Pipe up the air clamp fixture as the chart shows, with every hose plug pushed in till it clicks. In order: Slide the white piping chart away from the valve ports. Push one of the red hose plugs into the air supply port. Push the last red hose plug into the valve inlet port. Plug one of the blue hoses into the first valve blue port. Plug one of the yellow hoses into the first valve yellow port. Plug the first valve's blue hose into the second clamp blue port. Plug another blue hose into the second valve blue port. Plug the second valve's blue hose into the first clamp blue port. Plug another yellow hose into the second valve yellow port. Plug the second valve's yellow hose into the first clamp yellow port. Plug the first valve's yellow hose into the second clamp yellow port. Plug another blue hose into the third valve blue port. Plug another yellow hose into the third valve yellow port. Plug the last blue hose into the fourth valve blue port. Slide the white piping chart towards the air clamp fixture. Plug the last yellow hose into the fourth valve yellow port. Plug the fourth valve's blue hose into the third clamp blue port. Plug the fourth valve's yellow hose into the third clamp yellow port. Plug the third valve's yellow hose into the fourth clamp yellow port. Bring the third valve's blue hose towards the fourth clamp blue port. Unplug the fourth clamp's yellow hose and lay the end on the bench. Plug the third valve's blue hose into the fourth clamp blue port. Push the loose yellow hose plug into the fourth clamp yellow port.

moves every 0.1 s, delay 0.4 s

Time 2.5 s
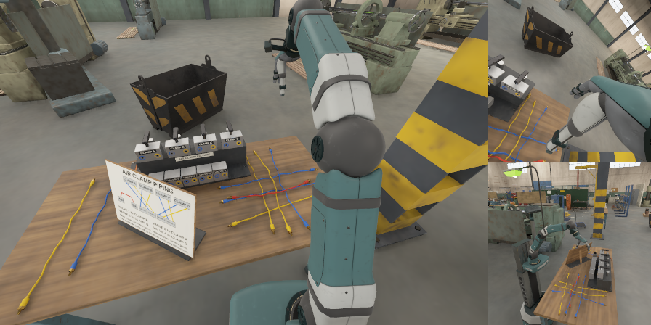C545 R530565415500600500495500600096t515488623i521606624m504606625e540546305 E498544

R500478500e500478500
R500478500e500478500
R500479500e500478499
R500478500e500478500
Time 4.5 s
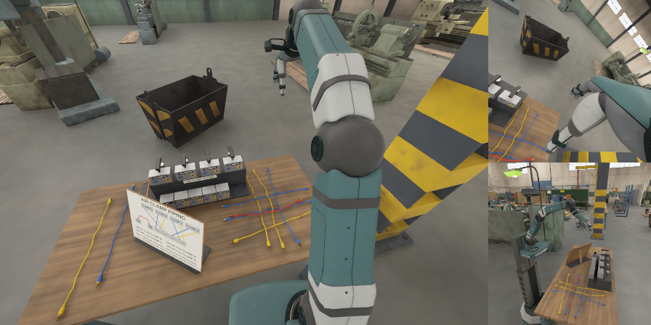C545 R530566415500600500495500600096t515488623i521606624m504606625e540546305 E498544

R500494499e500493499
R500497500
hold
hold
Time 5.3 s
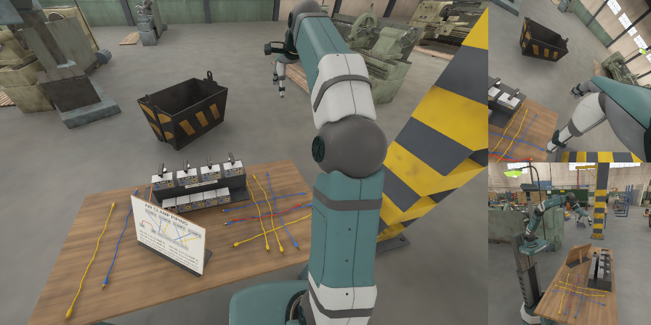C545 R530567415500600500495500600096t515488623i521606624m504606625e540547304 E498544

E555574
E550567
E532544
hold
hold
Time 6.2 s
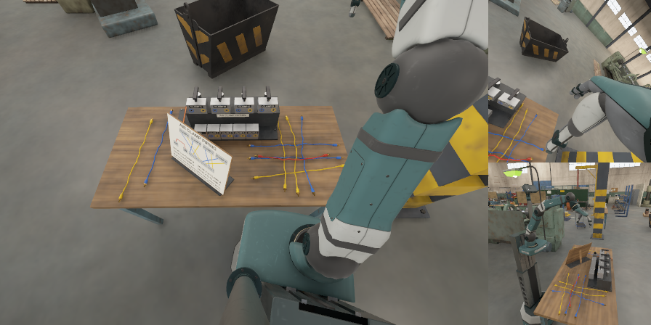C564 R575560407500600500519500598096t515488623i521606624m504606625e557540296 E512563

B499500501
B497500507
B493500516
B489500526
B484500535
R499499499 B480499544
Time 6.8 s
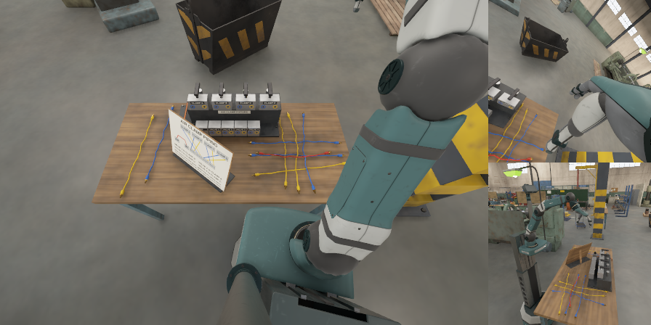C564 R575561407500600500519500598096t515488623i521606624m504606625e557540296 E512563

R499499499 B476499553
B473499559
R499499499 B470498566
B467498572
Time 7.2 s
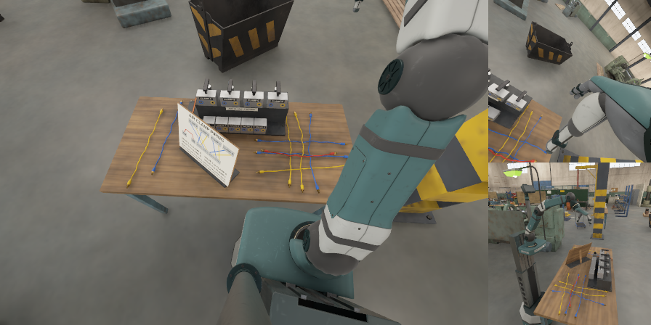C564 R575561407500600500519500598096t515488623i521606624m504606625e556540295 E512563

R499500499 B465497577
B463497579
B462497582
B461497583
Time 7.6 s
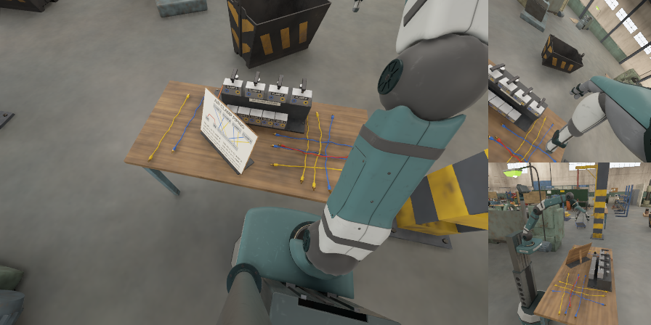C564 R574560407500600500519500598096t515488623i521606624m504606625e555540295 E512563

B461497585
B462497584
B462497583
B463497580
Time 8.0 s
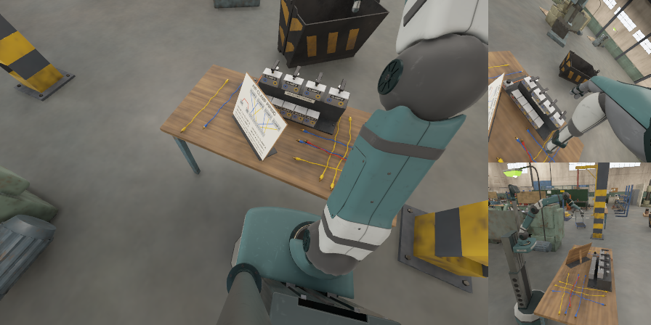C564 R574560407500600500519500598096t515488623i521606624m504606625e555540294 E512563

B465497575
B468497570
B471498563
B473498556
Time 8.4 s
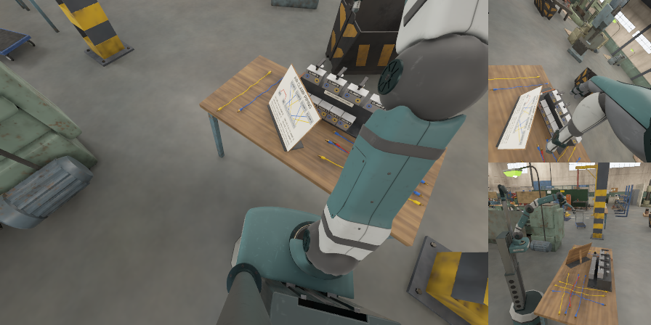C564 R574560407500600500519500598096t515488623i521606624m504606625e556540295 E512563

B477498549
R501500500 B480499543
B485499534
B489499525
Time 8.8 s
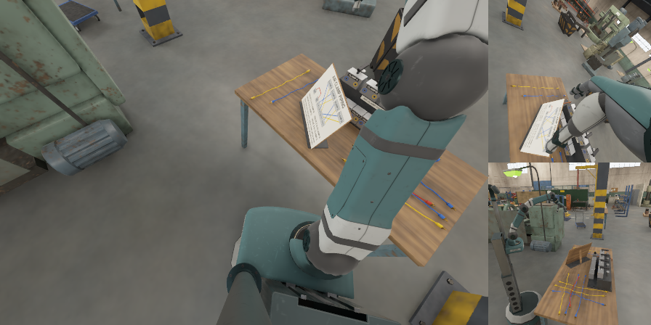C564 R574560407500600500519500598096t515488623i521606624m504606625e556540295 E512563

B493499516
R502500501
B504499502
B512499501
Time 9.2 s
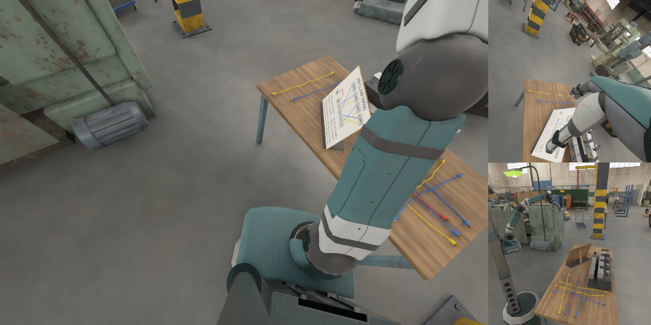C564 R575560407500600500519500598096t515488623i521606624m504606625e557540296 E512563

B520499502
B528499504
B536500506
B543500506
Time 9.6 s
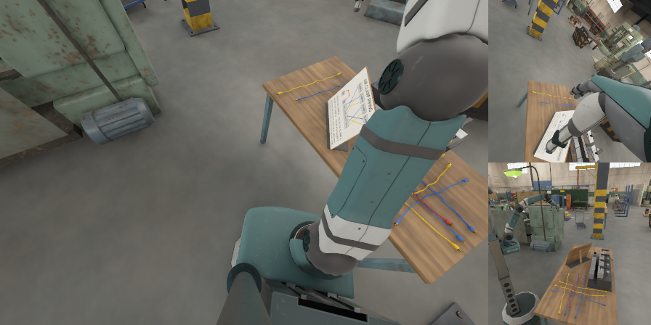C564 R575560407500600500519500598096t515488623i521606624m504606625e558540298 E512563

B549500504
B554500504
B560500504
B564501504
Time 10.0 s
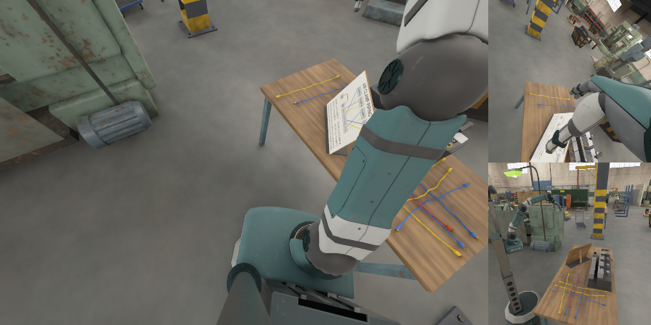C564 R575560407500600500519500598096t515488623i521606624m504606625e558540297 E512563

B568501504
B571501503
B574501501
B574501501
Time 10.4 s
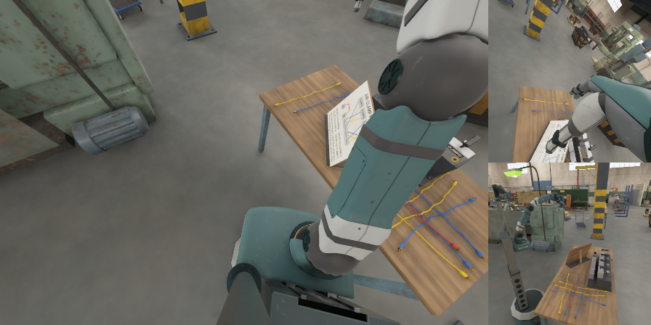C564 R575560407500600500519500598096t515488623i521606624m504606625e558540300 E512563

B575500500
B574500499
B573500500
B570501501
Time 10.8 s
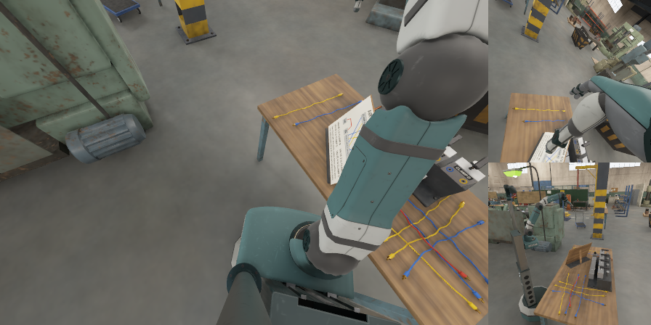C564 R575560407500600500519500598096t515488623i521606624m504606625e558540300 E512563

B567500500
B563500498
B558500499
B552500501
